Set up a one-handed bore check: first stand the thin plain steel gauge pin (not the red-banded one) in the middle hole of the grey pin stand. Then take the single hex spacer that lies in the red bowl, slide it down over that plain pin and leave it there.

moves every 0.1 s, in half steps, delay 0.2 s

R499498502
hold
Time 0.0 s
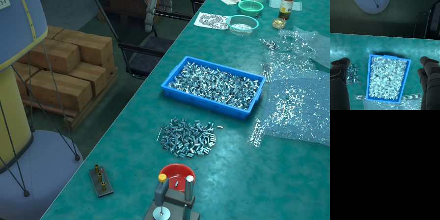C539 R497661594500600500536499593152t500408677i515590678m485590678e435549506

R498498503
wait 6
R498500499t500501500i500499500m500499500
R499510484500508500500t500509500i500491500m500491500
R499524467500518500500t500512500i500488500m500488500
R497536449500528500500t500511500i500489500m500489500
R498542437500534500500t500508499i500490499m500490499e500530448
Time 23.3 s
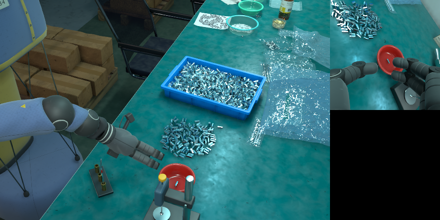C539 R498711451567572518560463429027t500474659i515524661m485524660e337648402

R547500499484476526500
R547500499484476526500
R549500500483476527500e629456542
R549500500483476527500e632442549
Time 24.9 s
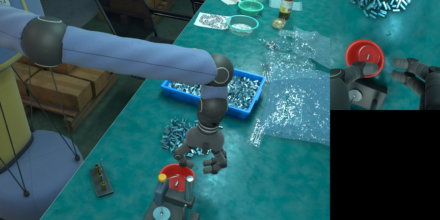C539 R533719449491600504599509495027t500474659i515524661m485524660e433610457

hold
hold
R499494504500500500500
hold
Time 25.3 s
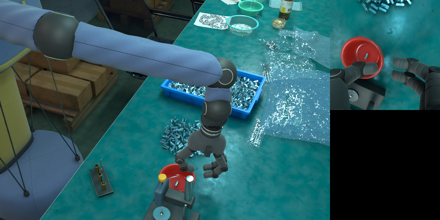C539 R533723449488599500599512498027t500474659i515524661m485524660e436611462

hold
R494508501
R490516500e505514506
R487524501e502508501
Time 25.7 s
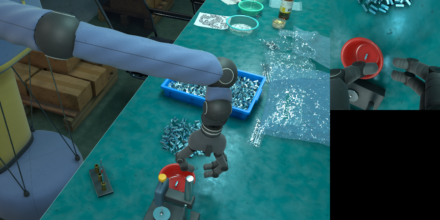C539 R533723449488599500599512498027t500474659i515524661m485524660e436611463

R487526501e502510501
R487528501
R487528501
R488524504
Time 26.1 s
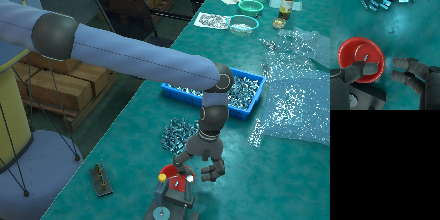C539 R531728449488599500599512498027t500474659i515524661m485524660e435611461

R488520504
R490514503
R492510501
hold
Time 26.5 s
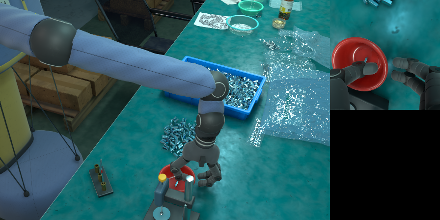C539 R529734448488599500599512498027t500474659i515524661m485524660e434613459

R496500502
hold
Rt500506500i500494500m500495500
hold
Rm500495500
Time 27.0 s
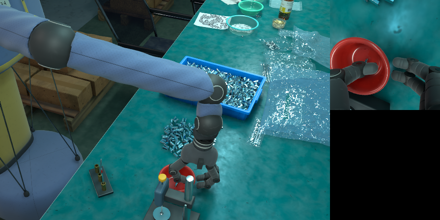C539 R528736448488599500599512498027t500474659i515524661m485524660e433614458

Rt500503500i500494500m500495500
Rt500502500i500494500m500495500
Rt500503500i500494500m500495500
Rt500503500i500494500m500495500
